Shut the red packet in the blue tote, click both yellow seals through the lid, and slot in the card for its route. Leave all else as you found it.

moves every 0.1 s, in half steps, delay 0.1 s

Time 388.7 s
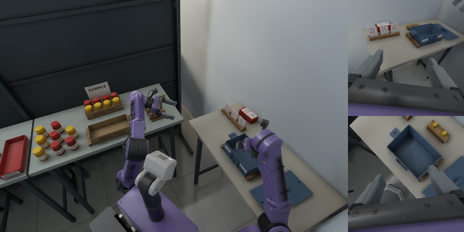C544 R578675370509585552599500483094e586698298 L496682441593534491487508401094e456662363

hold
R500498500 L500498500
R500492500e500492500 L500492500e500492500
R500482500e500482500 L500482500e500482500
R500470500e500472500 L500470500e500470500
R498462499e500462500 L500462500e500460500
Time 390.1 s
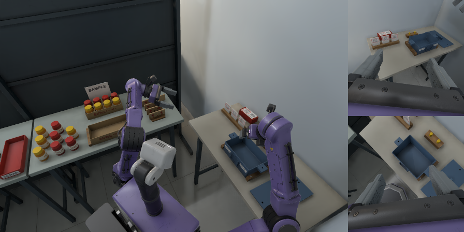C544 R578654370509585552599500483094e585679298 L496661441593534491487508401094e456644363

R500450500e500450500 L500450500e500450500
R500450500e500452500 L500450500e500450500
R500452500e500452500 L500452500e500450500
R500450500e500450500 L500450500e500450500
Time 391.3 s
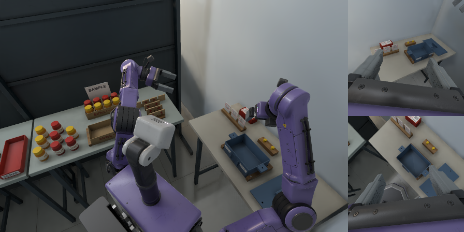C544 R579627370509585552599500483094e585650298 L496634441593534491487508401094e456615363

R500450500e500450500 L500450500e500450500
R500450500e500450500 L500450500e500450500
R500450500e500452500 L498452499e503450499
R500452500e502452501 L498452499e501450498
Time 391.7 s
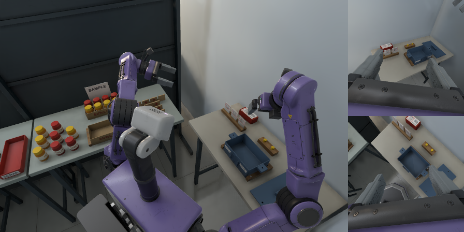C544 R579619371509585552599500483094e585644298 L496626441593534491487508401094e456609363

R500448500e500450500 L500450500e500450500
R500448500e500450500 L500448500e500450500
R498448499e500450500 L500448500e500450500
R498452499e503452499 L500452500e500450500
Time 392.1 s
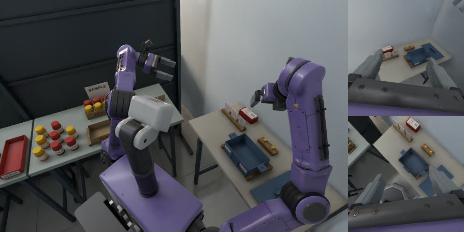C544 R579610371509585552599500483094e585635298 L496617441593534491487508401094e456600363

R498458499e506456499 L500458500e503450499
R500466500e506464499 L500466500e504454501
R500476500e506474499 L500476500e504468501
L500486500e503482499
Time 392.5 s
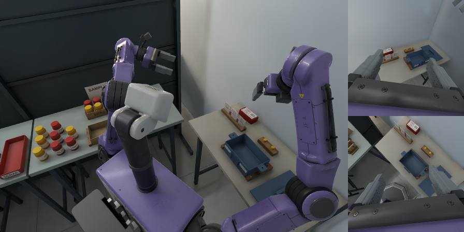C544 R578603370509585552599500483094e586627298 L496610441593534491487508401094e456591363

hold
R502498501
hold
hold
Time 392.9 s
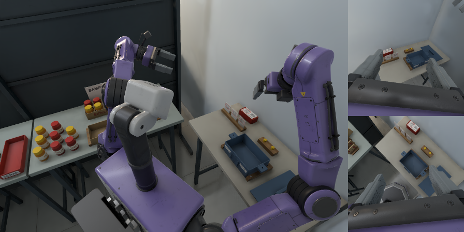C544 R579602371509585552599500483094e586625298 L496609441593534491487508401094e456589363

hold
B500500501
B501500506
B502500515
B503500526
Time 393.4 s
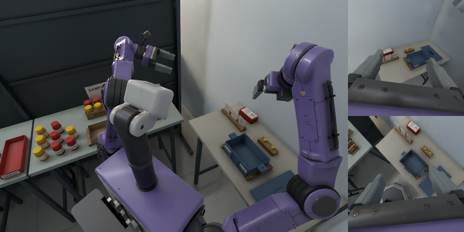C544 R578602371508585552599500484094e586625298 L495609441594534492488508401094e456589363

R498500503 B505500536
L496500502 B506500545
B507500554
B508500562
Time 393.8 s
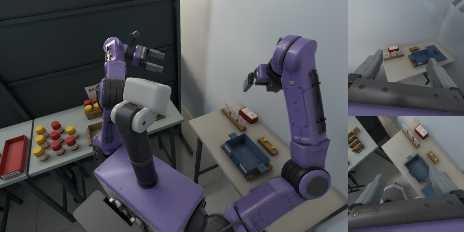C544 R572602384503585552600500494094e588625310 L482609445594534501498508400094e452589363

R497498501 B509501569
L497500501 B510501574
B511501579
B511501583
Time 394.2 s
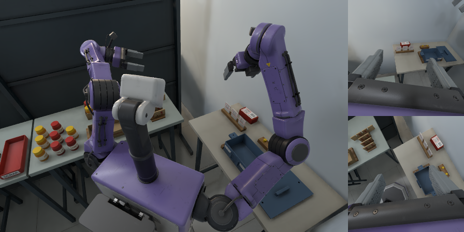C544 R554602409491585552599500516094e586625343 L454609448591534522521508402094e442589362

R499500502 B511501587
B511501588
L497498498 B512501588
B512501588
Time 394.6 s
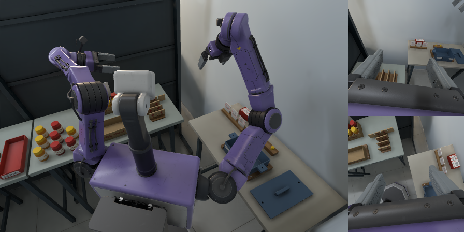C544 R533602429481585549593500537094e579625367 L426609446585534541541508409094e434589359

B512501586
B511501583
B510501578
B509501573
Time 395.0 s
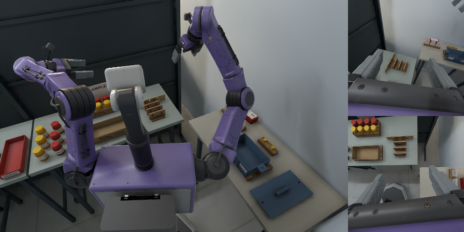C544 R505602445470585543582500558094e564625396 L397609436573534560561508421094e425589353

B509501567
L503500499 B508501560
B507501552
R503500499 B506500542
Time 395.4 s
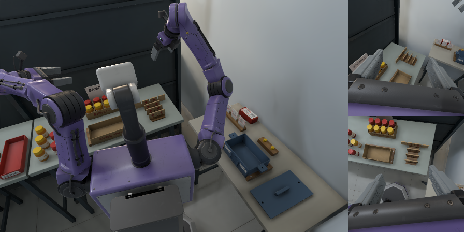C544 R479602453462585536569500573094e544625419 L375609423559534573575508435094e418589346

L503498499 B505500533
B503500523
L504498501 B501500514
R506498499 B503500505
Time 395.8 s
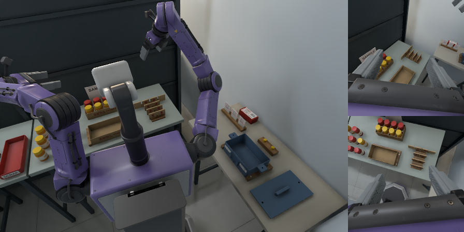C544 R469602454460585533563500578094e537625425 L368609417554534577580508440094e416589344

B511500500
R503500502 B525500498
B539500497
L495506516 B551500496
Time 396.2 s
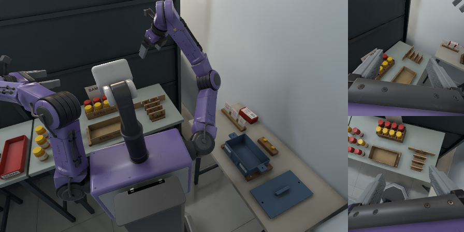C544 R468601458459585534563500578094e535625429 L367608421554534577580509441094e415589348

B560500496
B565500496
B567500496
B566500496
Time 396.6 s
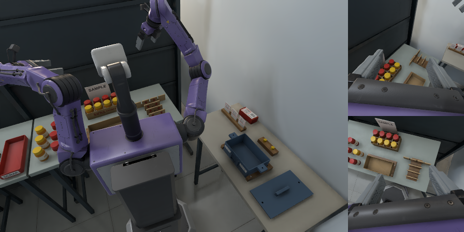C544 R461602483460585533564500577094e529625450 L359609447554534577580508440094e408589369

B562500496
B554500497
B543500497
B530500498
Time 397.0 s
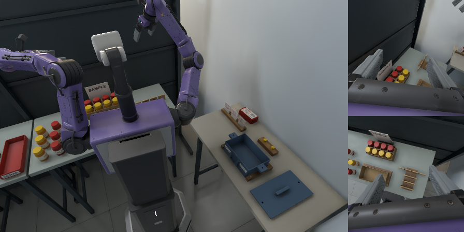C544 R454603506460585533564500577094e522625473 L352609471555535576579508439094e401589394

B515500499
B504500498
B499500495
B499500489
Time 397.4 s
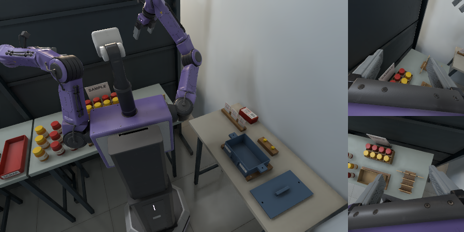C544 R454602511460585534565500576094e520625480 L352609476556535575578508438094e398589402

B500500482
B501500475
L503502507 B501500469
R503500499 B500500463
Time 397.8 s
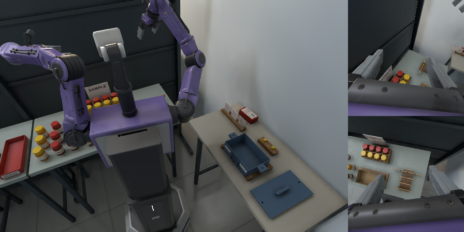C544 R461602511462585536569500572094e525625477 L357609482560534572575508434094e399589404

B500500456
R503498495 B500500450
B500500445
B500500441
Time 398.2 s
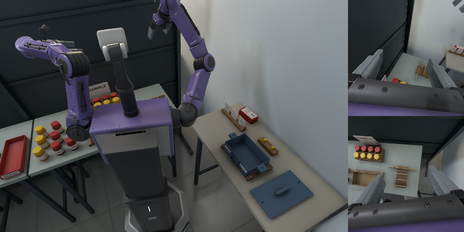C544 R477602508467585541578500563094e536625468 L370609492568534564566508426094e402589410

R502500501 B500500436
B500500431
L503498499 B500500426
B500500422
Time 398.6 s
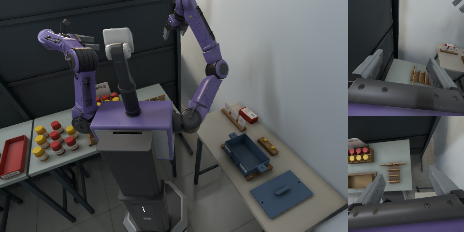C544 R503602500476585547589500546094e553625447 L395609507580534549549508413094e410589420

R503500499 B500500419
B500500417
R501500498 B500500414
B500500411
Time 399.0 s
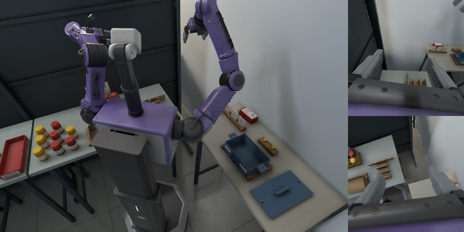C544 R526602488486585550596500527094e563625428 L422609516588534532531508405094e417589427

B500500409
B500500408
B500500407
B500500406
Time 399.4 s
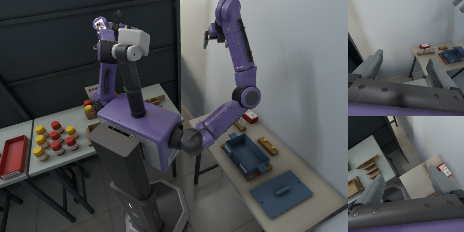C544 R553602462501585552600500499094e572625392 L461609519594534506503508400094e433589435

B500500406
B500500406
B501500407
B501500409
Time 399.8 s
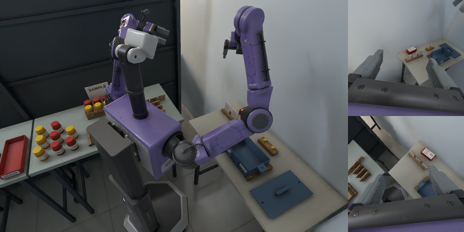C544 R568602437512585551597500476094e571625368 L492609514593534484480508402094e444589438

B500500411
B500500413
B500500415
B500500418
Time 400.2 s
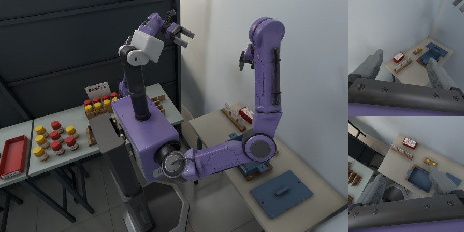C544 R579602404526585546587500451094e562625333 L526609498585534460455508411094e462589438

B500500421
B500500425
B500500430
B500500434
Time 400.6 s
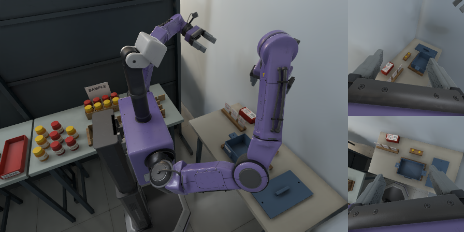C544 R581602379534585540576500435094e552625315 L547609482576534444439508421094e471589436

L497500501 B500500439
R499500502 B500500443
B500500449
L499500502 B500500455
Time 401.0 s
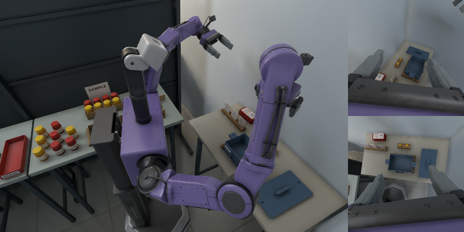C544 R579602358540585534564500423094e539625299 L562609464565534433426508433094e480589432

B500500461
L498500503 B500500467
R501498503 B500500472
B500500479
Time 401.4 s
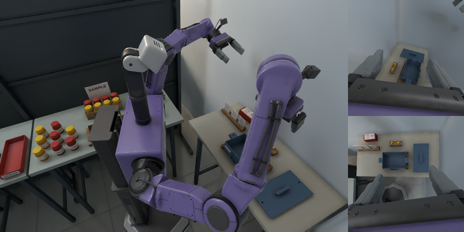C544 R576602345543585529556500417094e529625290 L570609453558534426420508441094e485589428

R501500503 B500500485
R501500503 L499500502 B500500492
hold
hold
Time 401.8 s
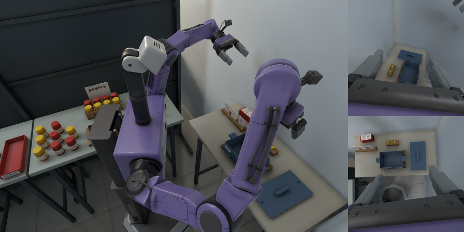C544 R574602340545585528553500415094e525625286 L573609448555534424418508444094e487589427

R499500502
hold
L500500500
hold
hold
